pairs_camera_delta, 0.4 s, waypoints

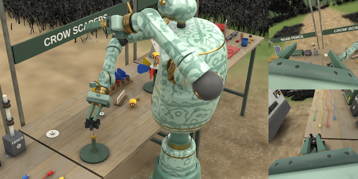R -199 134 1746, -30 89 -35, -93 -19 33, 20. L -123 -217 1325, -83 4 56, 56 0 83, 110. Base. Camera 1221, 0 -86 -51

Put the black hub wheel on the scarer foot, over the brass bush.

R: position x=+0 y=+47 z=+27 rotation rx=+0.0 ry=+0.0 rz=+0.1 grip=-20 | L: position x=+0 y=+1 z=+0 rotation rx=-0.3 ry=-0.1 rz=+0.0 | base forward=+0 left=+0 turn_left=+0.0
